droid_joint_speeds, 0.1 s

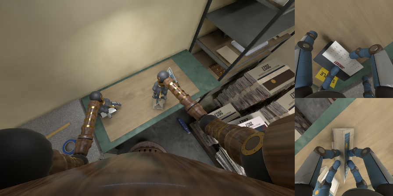R joints 40 24 -77 83 23 -88 -3, 601 -104 115, 1 0 -100, 79 62 1, 36, tips 0 -29 178, 27 1 178, 2 27 178, -28 -2 178. L joints -57 -15 57 94 13 -86 32, 468 345 63, 0 -1 -100, -85 -53 0, 52, tips 0 36 166, 116 0 177, 0 -36 166, -117 0 177. Torso joints 737. Camera 96 1 1100, 43 0 -90, 0 -100 0

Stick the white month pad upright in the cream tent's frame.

[0.51, -0.21, -0.07, 0.23, 0.06, 0.11, -0.36, 0.83, 0.000, 0.000, 0.000, 0.000, 0.000, 0.000, 0.000, 0.000, 0.000, 0.000, 0.000, 0.000, 0.02, -0.02, -0.03, 0.09, 0.01, -0.07, 0.02, 0.81, 0.000, 0.000, 0.000, 0.000, 0.000, 0.000, 0.000, 0.000, 0.000, 0.000, 0.000, 0.000, 0.000]
